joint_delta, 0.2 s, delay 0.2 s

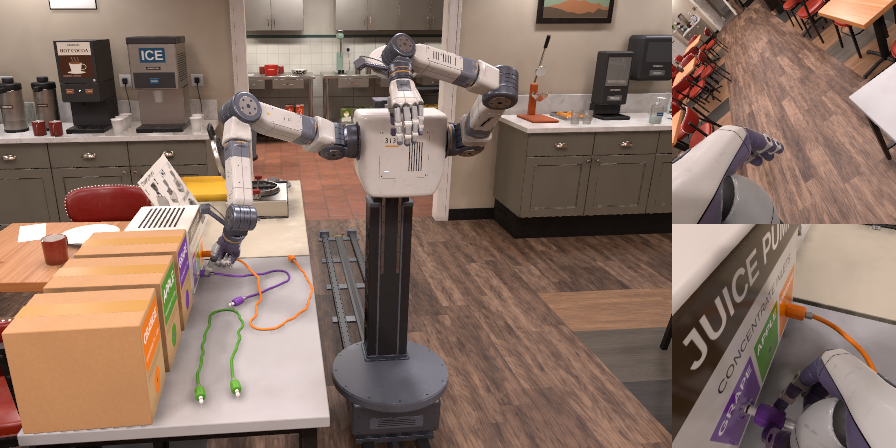R joints -46 125 -7 98 97 -64 -145, 349 -614 52, 22 -50 -84, -97 1 -26, 7, tips 18 30 124, 18 59 126, 7 45 63, -10 43 56, -22 42 51. L joints 124 2 -81 76 -95 98 -107, 516 -99 474, 0 0 -100, -100 0 0, 96, tips 15 12 123, 21 -106 124, 4 -106 125, -13 -107 122, -28 -104 102. Torso joints 675. Base. Camera 1918 -373 739, -94 8 -33, 9 100 0

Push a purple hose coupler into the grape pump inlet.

R505500498501500498500493t504531487i504471486m500500500r500500501l500500500
